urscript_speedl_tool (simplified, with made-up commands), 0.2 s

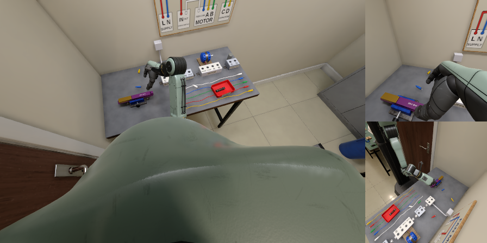R -205 551 489, -56 81 -16, -28 -1 96, 49, tips 19 10 149, 19 103 150, 8 52 89, -14 49 80. Base. Camera 1512, 0 92 39, 100 0 0

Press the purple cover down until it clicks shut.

speedl(in_tool([-0.020, -0.038, -0.105, 0.00, 0.08, -0.02]), a=5)
rq_move(116)
set_thumb([0.004, -0.034, 0.000])
set_index([0.001, 0.036, 0.000])
set_middle([0.000, 0.000, 0.000])
set_ring([0.000, 0.000, 0.000])
set_base([0.000, 0.000, 0.00])
